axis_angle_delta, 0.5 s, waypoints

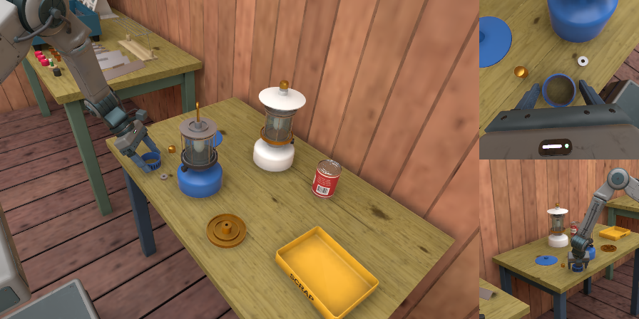R 560 160 20, 37 -39 -84, -72 -69 1, 79. Base. Camera 257 -586 661, 52 58 -63, 77 -64 5

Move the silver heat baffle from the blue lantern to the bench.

position: 0.0 -0.1 1.4; rotation: -0.60 0.09 -0.80 0.1
base: 0.0 0.0 0.0
